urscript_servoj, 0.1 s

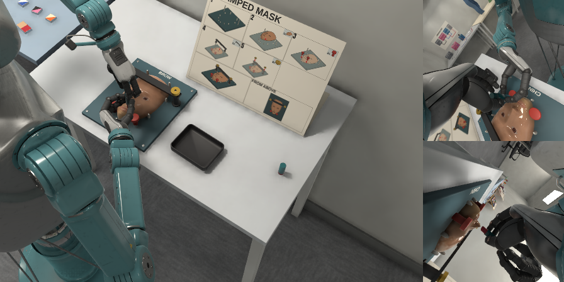R joints 0 36 -47 127 36 -11 -102, 351 -3 100, 92 37 -12, -38 93 0, 10, tips 15 35 124, 24 60 124, 6 60 124. L joints 99 30 -105 118 88 -41 -8, 357 0 145, 5 2 -100, 6 100 2, 26, tips 15 -26 124, 23 -67 126, 6 -67 125. Torso joints 349. Base. Camera -46 -733 1154, 38 38 -84, 72 -69 2
servoj([0.0059, 0.6228, -0.8289, 2.2081, 0.6196, -0.1931, -1.7803]) # right
rq_move(229) # right
set_thumb([0.015, 0.035, 0.124]) # right
set_index([0.024, 0.060, 0.124]) # right
set_middle([0.006, 0.060, 0.124]) # right
servoj([1.7253, 0.5295, -1.8342, 2.0557, 1.5391, -0.7145, -0.1325]) # left
rq_move(187) # left
set_thumb([0.015, -0.026, 0.124]) # left
set_index([0.023, -0.067, 0.126]) # left
set_middle([0.006, -0.067, 0.125]) # left
set_torso([0.349])
set_base([0.000, 0.000, 0.0000])

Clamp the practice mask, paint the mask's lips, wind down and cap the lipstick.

rq_move(255) # right
set_thumb([0.016, 0.050, 0.118]) # right
set_index([0.023, 0.053, 0.122]) # right
set_middle([0.006, 0.054, 0.122]) # right
servoj([1.6693, 0.5471, -1.7908, 1.9738, 1.7247, -0.7277, -0.2997]) # left
set_thumb([0.015, -0.027, 0.124]) # left
set_middle([0.006, -0.066, 0.125]) # left
set_base([0.000, 0.000, 0.0005])
